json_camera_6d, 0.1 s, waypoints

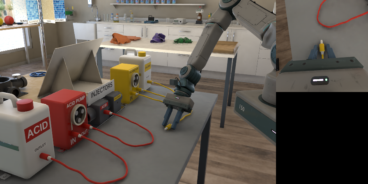R 122 127 1013, -41 88 -25, -79 -20 58, 30. Base. Camera 472, 0 -94 -33
{"arm": {"position": [0.122, 0.127, 1.013], "rotation": [-0.459, -0.441, -0.771, -0.787, -0.200, 0.583], "gripper": 0.030}, "base": [0.000, 0.000, 0.000]}

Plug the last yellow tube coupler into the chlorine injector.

{"arm": {"position": [0.122, 0.127, 1.013], "rotation": [-0.461, -0.433, -0.775, -0.786, -0.207, 0.583], "gripper": 0.000}, "base": [0.000, 0.000, 0.000]}
